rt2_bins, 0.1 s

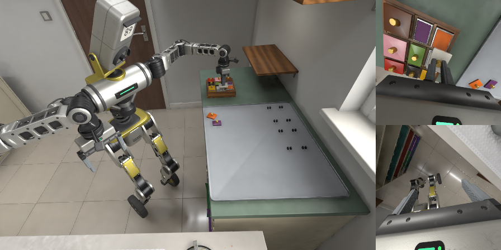R 319 -244 242, 0 0 -100, 0 -100 0, 110. L 225 598 97, 1 0 -100, 75 -66 0, 13. Base. Camera 839 -335 753, -54 51 -67, 74 67 -8

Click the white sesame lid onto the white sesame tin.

0 128 128 128 128 128 128 0 124 127 126 128 128 131 255 128 128 128
